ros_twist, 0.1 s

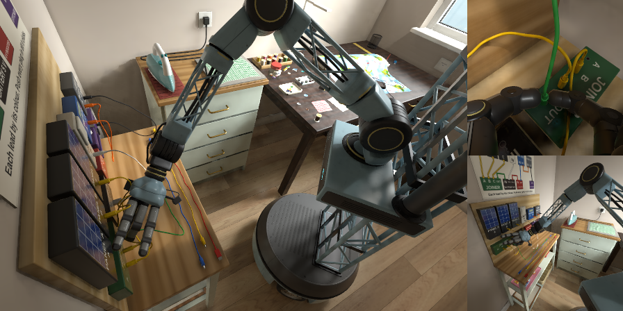R 642 557 858, -4 86 -51, -54 41 74, 7, tips 0 -17 158, 30 123 158, 0 13 160, -30 123 159. Base. Camera 335 702 1519, 18 -64 -75, -92 -37 10

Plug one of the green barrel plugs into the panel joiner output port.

twist: {linear: {x: 0.002, y: 0.006, z: -0.001}, angular: {x: 0.00, y: 0.00, z: 0.00}}
gripper: {position: 0.000}
thumb: {thumb_x: 0.000, thumb_y: 0.000, thumb_z: 0.000}
index: {index_x: 0.000, index_y: -0.019, index_z: 0.012}
middle: {middle_x: 0.000, middle_y: -0.013, middle_z: -0.010}
ring: {ring_x: 0.000, ring_y: -0.021, ring_z: 0.015}
cmd_vel: {linear: {x: 0.000, y: 0.000}, angular: {z: 0.00}}
